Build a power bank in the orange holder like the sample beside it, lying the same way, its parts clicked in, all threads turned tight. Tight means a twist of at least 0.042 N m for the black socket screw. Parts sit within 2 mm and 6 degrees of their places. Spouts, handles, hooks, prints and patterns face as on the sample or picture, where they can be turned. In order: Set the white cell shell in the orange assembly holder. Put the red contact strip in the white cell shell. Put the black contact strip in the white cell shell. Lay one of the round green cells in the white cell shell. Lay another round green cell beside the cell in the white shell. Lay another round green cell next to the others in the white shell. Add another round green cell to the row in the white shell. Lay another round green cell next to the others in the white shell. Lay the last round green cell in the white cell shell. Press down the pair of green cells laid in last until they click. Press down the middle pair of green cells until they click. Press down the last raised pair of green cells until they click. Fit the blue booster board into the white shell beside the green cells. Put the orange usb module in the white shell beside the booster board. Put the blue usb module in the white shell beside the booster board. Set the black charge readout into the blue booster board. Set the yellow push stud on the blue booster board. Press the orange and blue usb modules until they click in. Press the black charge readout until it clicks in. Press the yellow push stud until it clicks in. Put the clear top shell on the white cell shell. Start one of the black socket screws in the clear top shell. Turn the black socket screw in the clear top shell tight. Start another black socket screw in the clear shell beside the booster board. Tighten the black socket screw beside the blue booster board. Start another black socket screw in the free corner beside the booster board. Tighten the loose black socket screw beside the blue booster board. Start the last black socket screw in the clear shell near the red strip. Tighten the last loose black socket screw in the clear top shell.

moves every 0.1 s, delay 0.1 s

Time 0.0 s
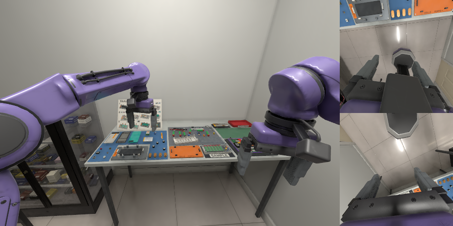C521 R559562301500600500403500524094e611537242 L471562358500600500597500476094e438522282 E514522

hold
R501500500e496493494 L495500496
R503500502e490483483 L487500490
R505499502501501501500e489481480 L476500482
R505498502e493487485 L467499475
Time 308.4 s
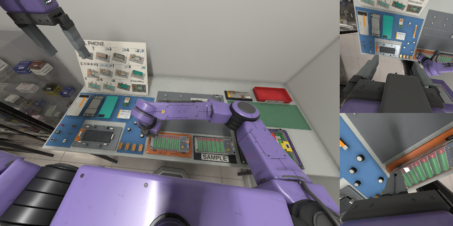C558 R480636303500600500579500438005e563590300 L426548332500600500599500488094e386527266 E507558

R500500501500568500500
R500500501500563500500
R500500501500553500500e496520493
R500500501500534500500
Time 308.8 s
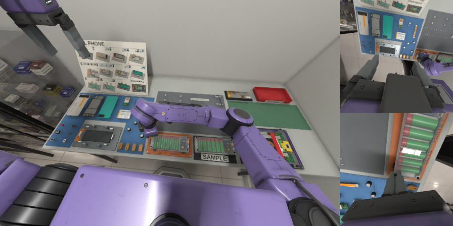C558 R480636303500600500508500400005e562597298 L426548332500600500599500488094e386527266 E507558

hold
hold
hold
R500500500501485500510
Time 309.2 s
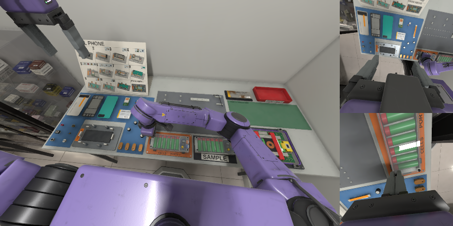C558 R479636303500600500486500401005e561599297 L426548332500600500599500488094e386527266 E507558

R500500500501468500507
R500500500500450500500
R500499500500439500500
R501499499500433500500
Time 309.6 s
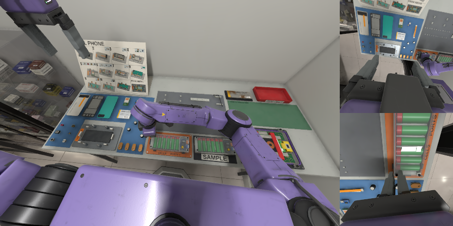C558 R479636303500600500528500404012e562594299 L426548332500600500599500488094e386527265 E507558

R501500499500431500500
R500500500500430500500
R500500500500430500500
R500500500500431500500
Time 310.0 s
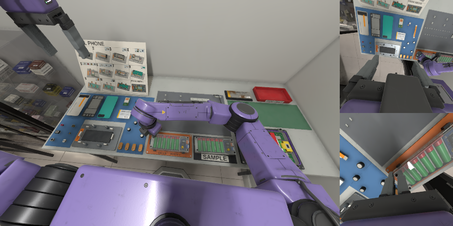C558 R479636303500600500591500460012e563585301 L426548332500600500599500488094e386527265 E507558

R500500500500431500500
R500499500500431500500
R500499500500430500500
R500499500500430500500e500484501
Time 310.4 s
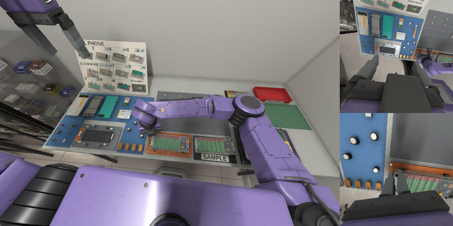C558 R479636303500600500590500544012e563577302 L426548332500600500599500488094e386527265 E507558

R500500499500430500500
R501500499500431500500
R501501500500431500500
R501500501500431500500
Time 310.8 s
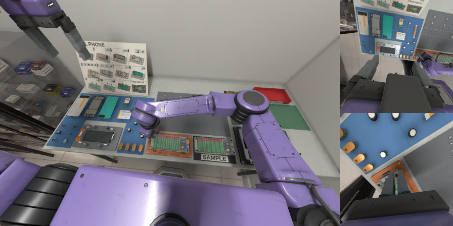C558 R480637303500600500524500597012e563572303 L426550331500600500599500488094e386528266 E507558

R500500500500430500500
R500499500500430500500
R500499499500430500500
R500500500500431500500e497490499
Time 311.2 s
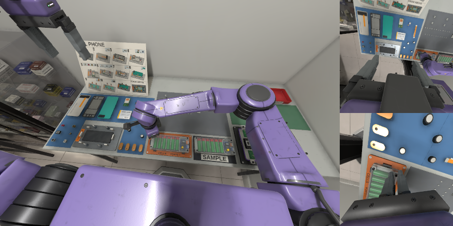C558 R480637303500600500441500581012e562566302 L426550332500600500599500488094e386528266 E507558

R500500500500431500500
R500500500500431499500
R500499500500430499500
R500500500500430500500
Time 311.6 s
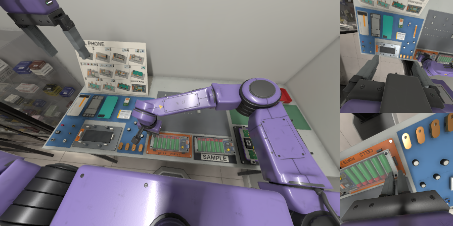C558 R480636303500600500402500518012e561562302 L426549332500600500599500488094e386527265 E507558

R500500500500432500500
R500500500500438500500
R500500500500447500500
R501500500500466500500
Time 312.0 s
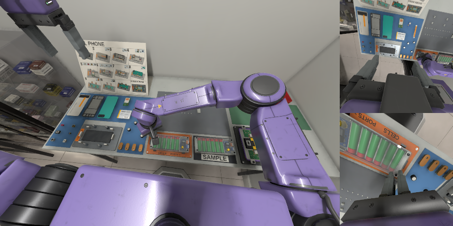C558 R479636303500600500427500431012e560557301 L426549332500600500599500488094e386527265 E507558

hold
hold
hold
R500499500500515500488
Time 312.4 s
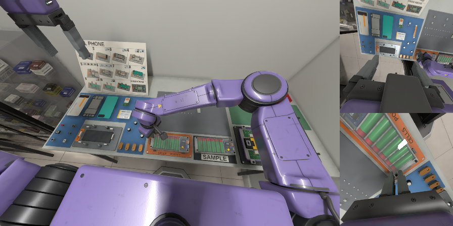C558 R480636303500600500444500417012e560557301 L426549332500600500599500488094e386527266 E507558

R499499500500531500500
R500500500500549500500
R500500500500560500500
R500500500500567500500e504513502
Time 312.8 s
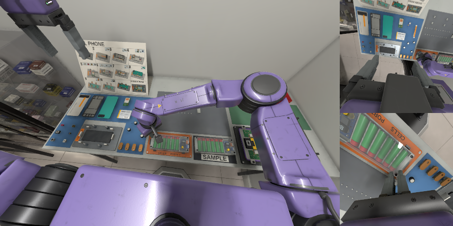C558 R480636303500600500415500447012e560558301 L426549332500600500599500488094e386527266 E507558

R500500500500569500500
R500500500500570500500
R500500500500570500500
R500500500500570500500
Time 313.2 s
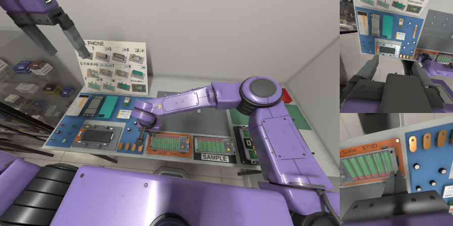C558 R480636303500600500402500520005e561562302 L426548332500600500599500488094e386527265 E507558

R500500500500569501500
R500500500500569501500
R499500500500569500500
R499500500500570500500e502518501
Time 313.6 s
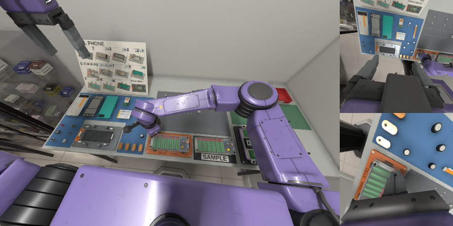C558 R480636303500600500462500592005e562567303 L426548332500600500599500488094e386527266 E507558

R499500500500570500500
R499500500500570501500
R499500500500570501500
R499500501500570500500
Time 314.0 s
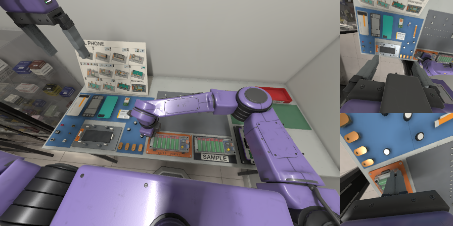C558 R480636303500600500547500588005e563574303 L426548332500600500599500488094e386527266 E507558

R499500501500569500500
R500500501500569500500e500521498
R500500501501569500500
R500500501501570500500
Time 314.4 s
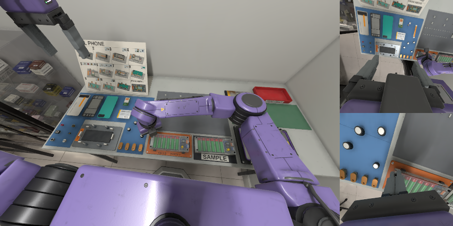C558 R480636303500600500598500521005e563581302 L426548332500600500599500488094e386527266 E507558

R500500501500570500500
R500500501500570500500
R500500501500570500500e498524494
R500500501500570500500
